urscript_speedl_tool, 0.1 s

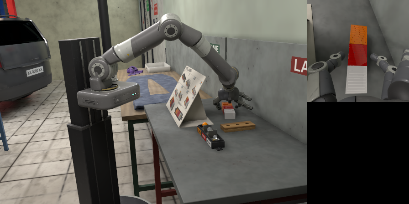R 412 486 1504, 16 79 60, 98 -8 -16, 75, tips 0 -50 175, 30 124 157, 0 48 178, -30 122 159. Base. Camera 533, -2 28 96, 100 6 0

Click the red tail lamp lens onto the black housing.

speedl(in_tool([-0.002, -0.006, 0.026, 0.00, 0.00, 0.00]), a=5)
rq_move(144)
set_thumb([0.000, 0.010, 0.000])
set_index([0.000, 0.000, 0.000])
set_middle([0.000, -0.010, 0.000])
set_ring([0.000, 0.000, 0.000])
set_base([0.000, 0.000, 0.00])
